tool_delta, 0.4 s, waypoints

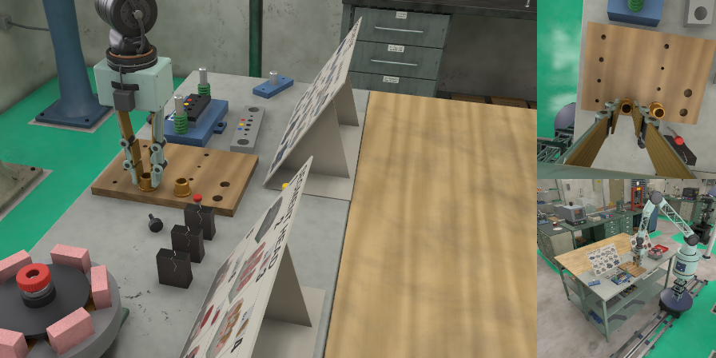R -238 608 919, 0 100 0, 97 0 -23, 28. Base. Camera 1515, 1 56 83, 100 -2 0

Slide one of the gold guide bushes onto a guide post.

R631496411500500500489
